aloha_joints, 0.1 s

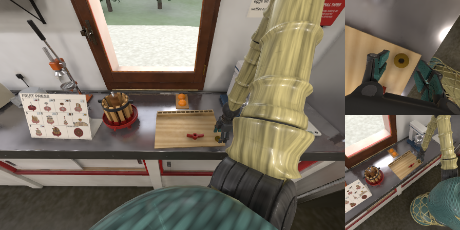R joints 152 41 -48 131 96 3 -34, 305 -615 55, 0 -1 -100, -84 54 0, 74. Torso joints 771. Base. Head -40 45. Camera 114 -53 752, 54 -45 -71, -64 -77 0
[2.657, 0.723, -0.839, 2.284, 1.682, 0.053, -0.585, 0.66, 0.771, 0.000, 0.000, 0.000, -0.698, 0.785]

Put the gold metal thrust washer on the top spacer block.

[2.638, 0.718, -0.831, 2.281, 1.686, 0.040, -0.582, 0.66, 0.772, 0.000, 0.000, 0.000, -0.696, 0.785]
